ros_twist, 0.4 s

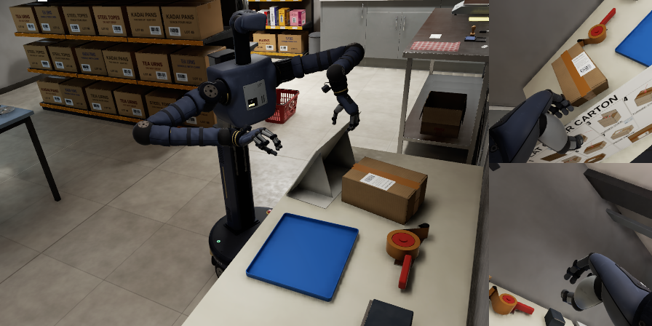R 523 -239 1094, 84 23 -50, 48 13 87, 18, tips 16 30 124, 24 63 126, 6 63 125, -10 40 66, -21 39 60. L 485 160 1036, -30 -8 -95, -92 -24 31, 50, tips 15 -14 125, 21 -79 126, 4 -79 126, -13 -80 122, -28 -82 109. Base. Camera 1518 -1075 1786, -71 50 -49, 61 79 -9

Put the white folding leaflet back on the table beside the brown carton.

right_twist: {linear: {x: 0.000, y: 0.000, z: 0.000}, angular: {x: 0.00, y: 0.00, z: 0.00}}
right_gripper: {position: 0.018}
right_thumb: {thumb_x: 0.000, thumb_y: 0.000, thumb_z: 0.000}
right_index: {index_x: 0.000, index_y: 0.000, index_z: 0.000}
right_middle: {middle_x: 0.000, middle_y: 0.000, middle_z: 0.000}
right_ring: {ring_x: 0.000, ring_y: 0.000, ring_z: 0.000}
right_little: {little_x: 0.000, little_y: 0.000, little_z: 0.000}
left_twist: {linear: {x: 0.040, y: -0.001, z: 0.095}, angular: {x: 0.00, y: 0.00, z: 0.07}}
left_gripper: {position: 0.050}
left_thumb: {thumb_x: 0.000, thumb_y: 0.000, thumb_z: 0.000}
left_index: {index_x: 0.000, index_y: 0.000, index_z: 0.000}
left_middle: {middle_x: 0.000, middle_y: 0.000, middle_z: 0.000}
left_ring: {ring_x: 0.000, ring_y: 0.000, ring_z: 0.000}
left_little: {little_x: 0.000, little_y: 0.000, little_z: 0.000}
cmd_vel: {linear: {x: 0.000, y: 0.000}, angular: {z: 0.000}}
